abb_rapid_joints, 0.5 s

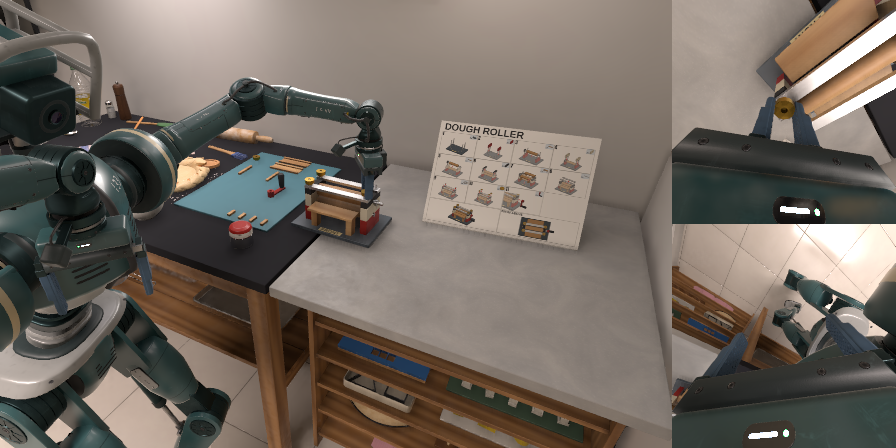R joints 152 40 -105 140 -37 76 -36, 200 -120 1133, 0 -1 -100, -84 -54 1, 110. L joints -59 129 47 63 -65 84 -157, 534 466 1043, 1 0 -100, -35 94 0, 25. Torso joints 403. Base. Camera 638 -556 1573, -15 84 -52, 98 18 0
T_ROB_R: MoveAbsJ [152.4,39.9,-104.5,139.9,-37.4,76.5,-35.9], vmax, fine, tool0;
T_ROB_R: g_MoveTo 110.0;
T_ROB_L: MoveAbsJ [-58.5,128.9,46.7,62.5,-64.9,83.6,-156.8], vmax, fine, tool0;
T_ROB_L: g_MoveTo 25.0;
Set_torso [403.2];
Set_base [0.0,0.0,0.0];

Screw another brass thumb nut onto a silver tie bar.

T_ROB_L: MoveAbsJ [-58.8,129.1,46.7,62.1,-64.5,84.0,-157.3], vmax, fine, tool0;
T_ROB_L: g_MoveTo 36.0;
Set_base [0.0,0.1,0.0];
